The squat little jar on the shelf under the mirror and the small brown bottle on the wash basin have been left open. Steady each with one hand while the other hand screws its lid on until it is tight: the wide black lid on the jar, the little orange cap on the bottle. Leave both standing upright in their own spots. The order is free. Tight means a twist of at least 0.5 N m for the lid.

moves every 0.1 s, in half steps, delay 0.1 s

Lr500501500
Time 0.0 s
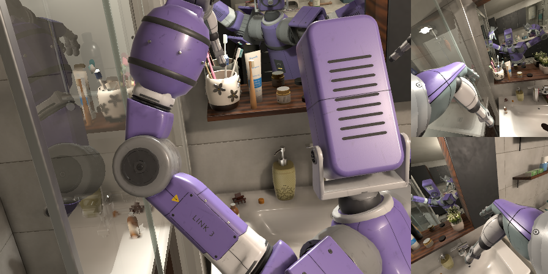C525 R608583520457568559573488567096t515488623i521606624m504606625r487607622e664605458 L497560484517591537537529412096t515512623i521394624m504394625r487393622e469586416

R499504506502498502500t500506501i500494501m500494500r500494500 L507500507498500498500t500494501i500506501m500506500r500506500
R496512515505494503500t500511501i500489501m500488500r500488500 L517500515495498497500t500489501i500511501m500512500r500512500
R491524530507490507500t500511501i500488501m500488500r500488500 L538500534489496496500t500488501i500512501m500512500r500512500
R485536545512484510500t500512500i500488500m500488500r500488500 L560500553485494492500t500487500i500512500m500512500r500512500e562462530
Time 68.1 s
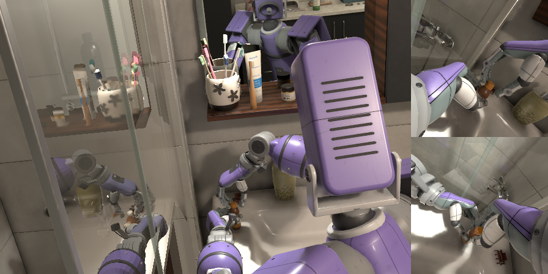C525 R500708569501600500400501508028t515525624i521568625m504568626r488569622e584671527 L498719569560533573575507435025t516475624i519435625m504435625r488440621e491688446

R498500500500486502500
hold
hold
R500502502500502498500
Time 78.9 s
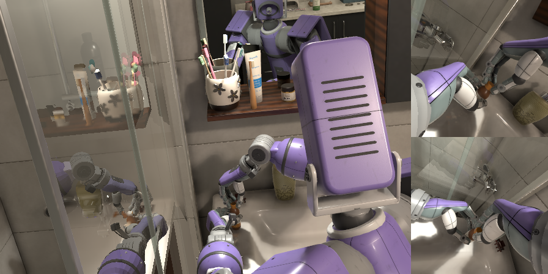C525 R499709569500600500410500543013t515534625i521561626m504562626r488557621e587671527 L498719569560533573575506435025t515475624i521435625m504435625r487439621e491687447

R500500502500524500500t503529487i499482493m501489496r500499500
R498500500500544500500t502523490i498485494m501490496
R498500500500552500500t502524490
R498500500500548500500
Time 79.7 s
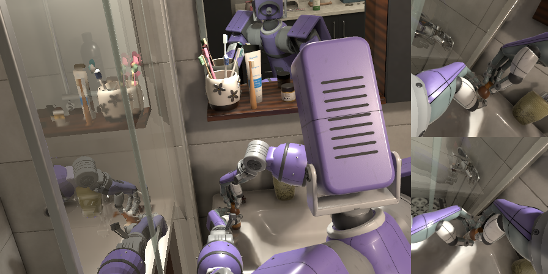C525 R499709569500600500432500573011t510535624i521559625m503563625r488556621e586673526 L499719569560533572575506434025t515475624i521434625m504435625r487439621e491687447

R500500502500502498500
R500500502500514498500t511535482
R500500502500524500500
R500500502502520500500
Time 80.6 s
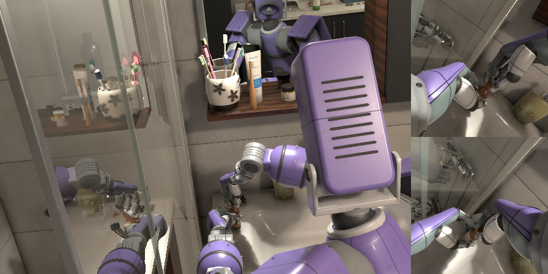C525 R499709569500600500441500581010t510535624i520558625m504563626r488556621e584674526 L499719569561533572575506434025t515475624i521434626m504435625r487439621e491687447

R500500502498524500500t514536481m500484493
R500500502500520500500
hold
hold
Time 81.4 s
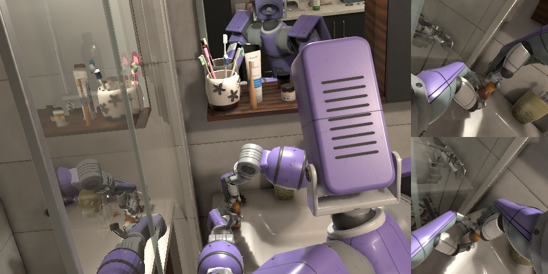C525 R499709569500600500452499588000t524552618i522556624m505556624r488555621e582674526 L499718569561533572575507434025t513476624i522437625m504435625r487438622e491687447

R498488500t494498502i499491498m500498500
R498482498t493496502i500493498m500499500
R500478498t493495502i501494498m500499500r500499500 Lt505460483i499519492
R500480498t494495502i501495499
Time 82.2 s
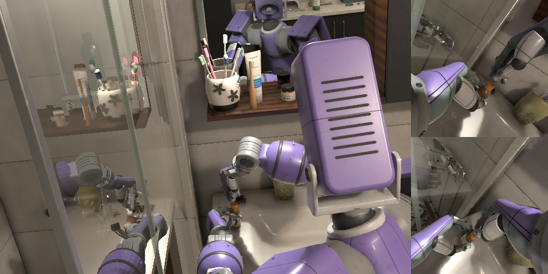C525 R499703569500600500452500588000t517543623i521555625m504555624r488552621e581672526 L498719569560533573575506435025t515475624i523435625m503435625r487439622e491687447

Ri500497501
Rt500501500i500499500m499500500 L500500500
Rt500504499i500498499m500500499
Rt500505499i500497499m500499500
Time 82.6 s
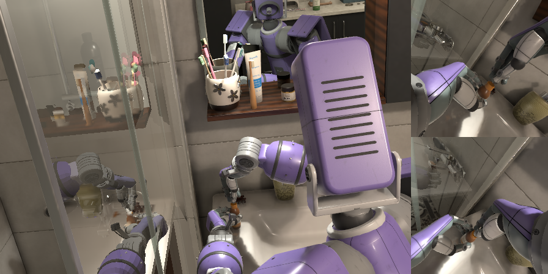C525 R499704569501600500452500588000t515541624i521553626m504553625r488551621e581672526 L498719569560533573575506435025t515475624i523435625m504435625r487439622e491687447

hold
Rm500499500
Rt500502499i499498499
Rt500496500i500504500m500506500r499506501
Rt500487500i500511500m500513500r500509500
Rt500483500i500517501m500516500r500513500 Lt503462484r501506498
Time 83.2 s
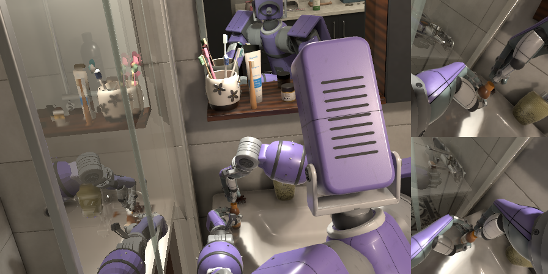C525 R499704569501600500452500588000t515542624i521553626m504552625r488551621e581672526 L498719569560533573575506435025t515475624i523435625m504435625r487439622e491687447

Rt500486500i500513500r501509499
Rt500492500r500510500
hold
hold
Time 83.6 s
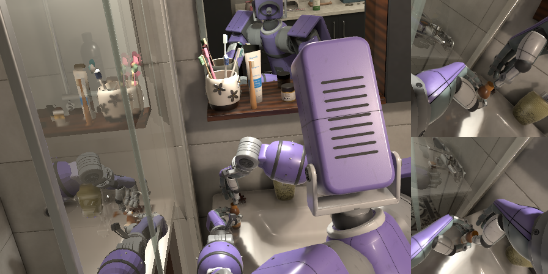C525 R499704569501600500452500588027t515526624i521569626m504568625r488564621e581672526 L498719569560533573575506435025t515475624i523435625m504435625r487439622e491687447

hold
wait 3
R500500500500498500500 L500502500
R502500500500490500500
R502502500500482500500 Lt504462484
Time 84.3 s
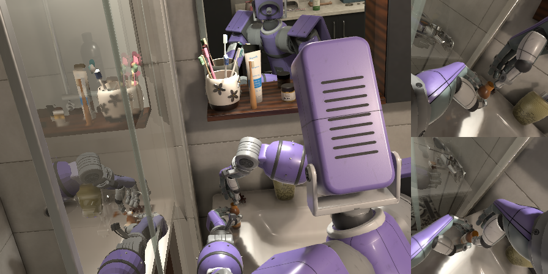C525 R499704569501600500451500587030t515524624i521570626m504569625r488570621e581672526 L498719569560533573575506435025t515475624i523435625m504435625r487439622e491687447

R502502500500472500500
R502502502500464502500
R504502501500462502500
R504502499498462500500
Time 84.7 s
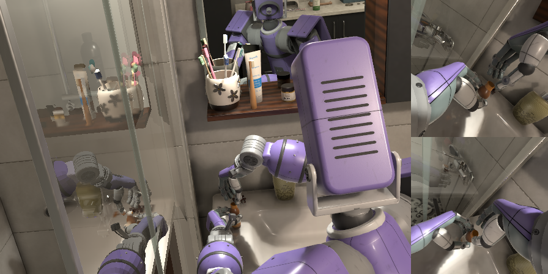C525 R499704569501600500436500577030t515524624i521570626m504569625r488570621e584672527 L498719569560533573575506435025t516475624i523435626m504435625r488439622e491687447

R502502500498462500500
R502504502500466502500
R502508500500470502500
R502510500500478500500
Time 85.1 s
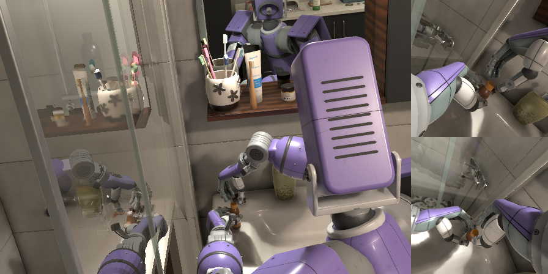C525 R500704569500600500418500557030t515524624i521570626m504569625r488570621e587671527 L498719569560533573575506435025t516475624i523435626m504435625r488439622e491687447

R500512500500484500500
R500516500500488500500
R500516500500490500500
R500514500500492500500
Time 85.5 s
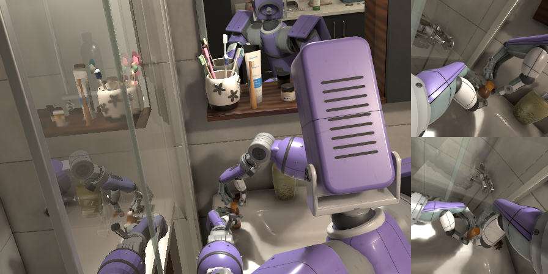C525 R500707569500600500411500546030t515524624i521570626m504569625r488570621e588672527 L498719569560533573575506435025t516475624i523435626m504435625r488439622e491687447

hold
hold
hold
hold
hold
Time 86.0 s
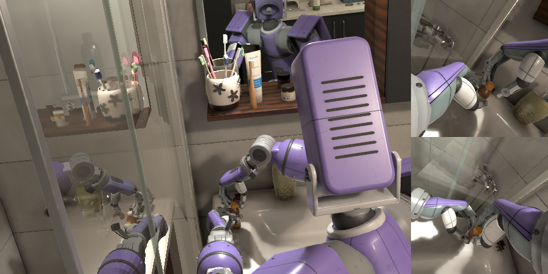C525 R500709569500600500410500543030t515524624i521570626m504569625r488570621e588673527 L498719569560533573575506435025t516475624i523435626m504435625r488439622e491687447

Li497523491m500511496r501507497
hold
hold
Rt500505500i500495500m500497500r500497500
R498500500t500506500i500494500m500496500r500495500 Lr501505498
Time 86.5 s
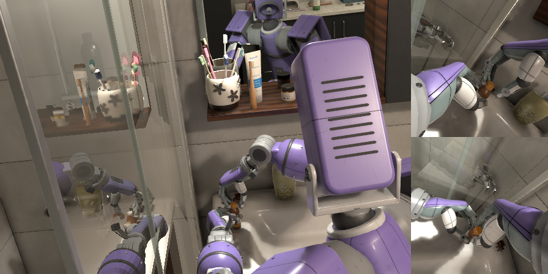C525 R500709569500600500410500543030t515525624i521569626m504569625r488569621e587673527 L498719569560533573575506435025t516475624i523435625m504435625r488440621e491687447

Ri500494500
Rt500505500i500494500m500496501r500495500
Rt500504500i500494500m500496501r500495500
Rt500504500i500499499m500495500
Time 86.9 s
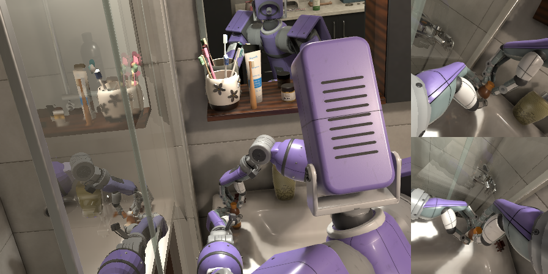C525 R500709569500600500410500543017t515531624i521563626m504564626r488563621e587673527 L498719569560533573575506435025t516475624i523435625m504435625r488440621e491687447

R500500500t500499500m500494500r500495500
Rm500494499r500495500
Rt501510497i499493498m500498498r500495500
Rt502525491i499486496m500495497
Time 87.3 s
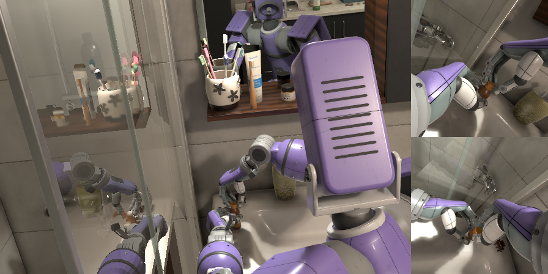C525 R500709569500600500410500543016t515530625i521563625m504560626r488558622e587673527 L498719569560533573575506435025t516475624i523435625m504435625r488440621e491687447

Rt502525491i499486496
Rt503526490i499484495m501493497
Rt503526490i499483494m501492497
Ri499482493m501492496
Rt503526489
Rt503527488i499481493m500491496
hold
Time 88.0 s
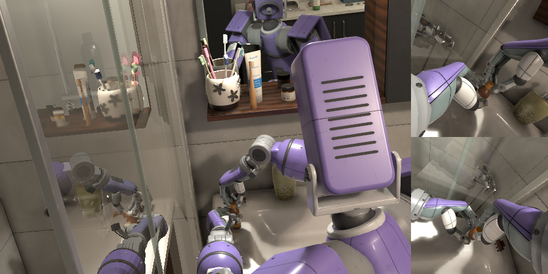C525 R500709569500600500410500543011t515534624i521562625m504560625r488555621e587673527 L498719569560533573575506435025t516475624i523435626m504435625r488440621e491687447

Rt503528487
Ri499480492
hold
hold
